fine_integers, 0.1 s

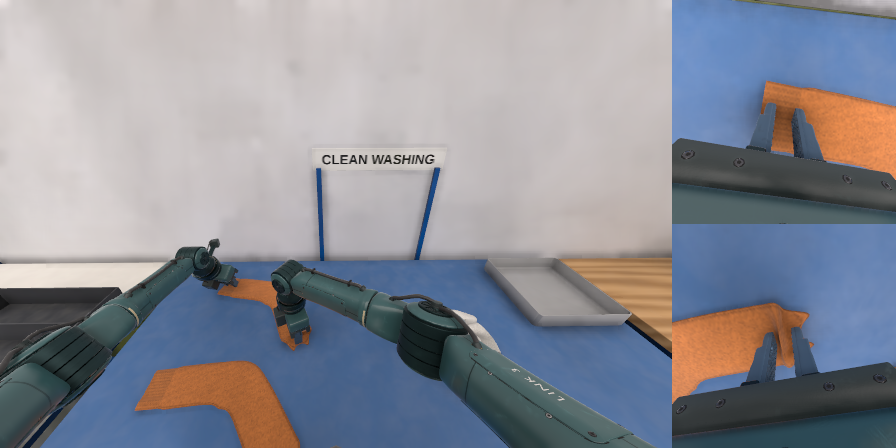R 491 106 814, 1 1 -100, -90 -43 -1, 19. L 677 357 820, 47 -8 -88, -16 -99 0, 21. Base. Head 0 30. Camera 119 0 1373, 87 0 -50, 0 -100 0
49122,10569,81409,-26526,16681,-30,1929,67659,35705,82016,29983,-2348,7571,2083,0,0,0,-1,5252

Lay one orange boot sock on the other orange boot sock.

49380,10618,81054,-26561,16715,71,1633,67770,35390,81861,29992,-2342,7469,1783,-26,2,0,-11,5281
